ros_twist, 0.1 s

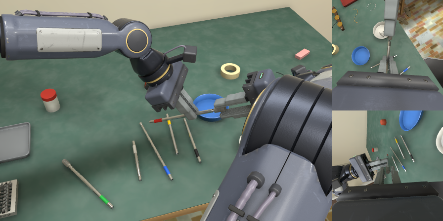R 630 -145 172, 0 85 -53, -2 -53 -85, 19. L 628 -75 138, 17 -52 -84, -98 -9 -15, 7. Camera 131 -233 655, 65 29 -70, 38 -92 -2

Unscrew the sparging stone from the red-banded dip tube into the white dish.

right_twist: {linear: {x: 0.005, y: 0.005, z: 0.003}, angular: {x: -0.03, y: 0.36, z: -0.18}}
right_gripper: {position: 0.000}
left_twist: {linear: {x: 0.000, y: 0.000, z: 0.000}, angular: {x: 0.00, y: 0.00, z: 0.00}}
left_gripper: {position: 0.000}
